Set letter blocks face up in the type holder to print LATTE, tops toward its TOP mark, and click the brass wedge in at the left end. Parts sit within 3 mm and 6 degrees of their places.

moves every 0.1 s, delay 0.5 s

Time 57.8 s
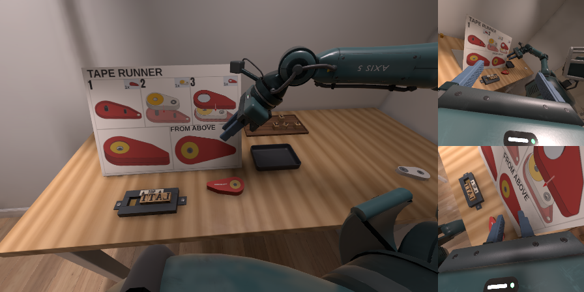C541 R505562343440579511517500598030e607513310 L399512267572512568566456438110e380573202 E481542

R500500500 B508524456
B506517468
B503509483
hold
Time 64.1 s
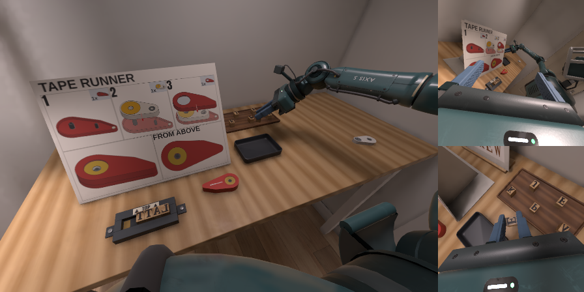C541 R536574384435572523532499595023e610526310 L399512267572512568565456438110e380573203 E481542

R464495452499484499500e492491510
R457496457499484501500e484487519
R453498462500485503500e479484523
R451500464500487503500e473484527
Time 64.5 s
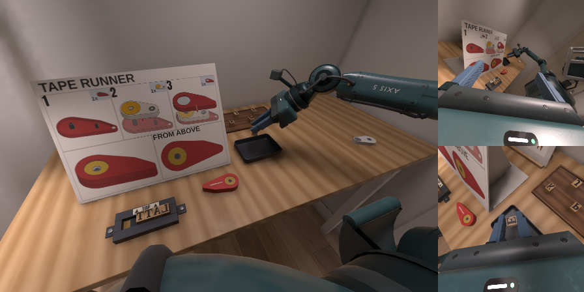C541 R527571359434574514520499598023e618528301 L399513267572512568565456438110e380573203 E481542

R451503465499491502500e469484528
R450506465499494501500e462481529
R451508465500496500500e455477528
R452510464501497499500e447473525
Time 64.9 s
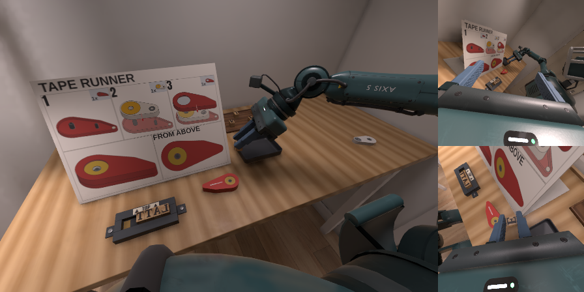C541 R510569339433574498497500600023e615524304 L399513267572512568565456438110e380573203 E481542

R452511464501497498500e438469521
R452511464500496498500e432471516
R452510466500495499500
R451511468500494500500
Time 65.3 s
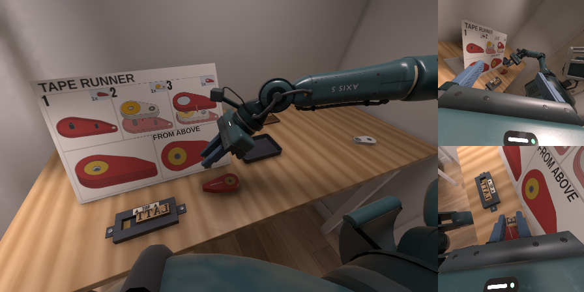C541 R489570324432573489484500599023e601516316 L399513267572512568566456438110e380573203 E481542

R453511472500493502500
R464509479499494502500
R476506487499495502500
R487503495
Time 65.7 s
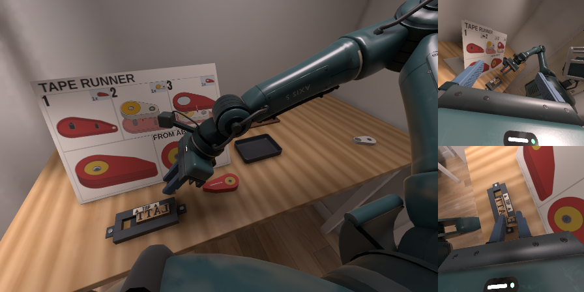C541 R468575308435575486478500598023e575504325 L399513267572512568566456438110e380573203 E481542

hold
hold
hold
R500500500
